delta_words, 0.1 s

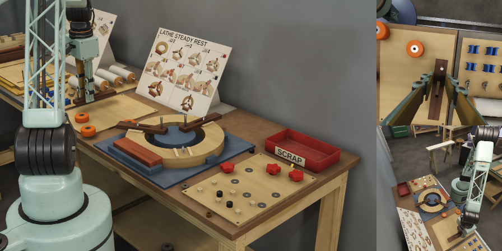R -408 764 1904, -1 100 1, -64 -1 77, 33. Camera 827, 0 43 90, 100 1 0

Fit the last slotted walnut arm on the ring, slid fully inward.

R up 8 tipaway 0 close 10
